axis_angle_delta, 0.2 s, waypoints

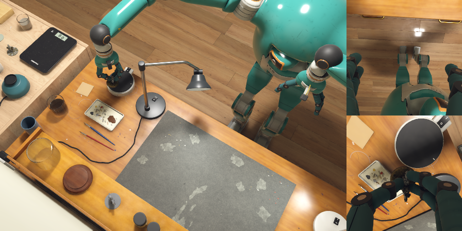R 554 -568 135, 5 4 -100, -83 56 -2, 4, tips 0 -8 143, 12 12 146, -12 14 147. L 329 99 267, 0 0 -100, 0 -100 0, 126, tips 0 75 145, 12 -74 147, -12 -74 147. Camera 1032 28 1212, -39 -24 -89, -54 84 1

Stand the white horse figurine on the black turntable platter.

right position: -3.9 -1.2 -2.6; rotation: 0.04 0.70 0.71 1.2; gripper: 0.0; thumb: 0.0 0.6 -0.3; index: 0.0 -0.4 -0.1; middle: 0.0 -0.8 -0.3
left position: 0.0 0.0 0.0
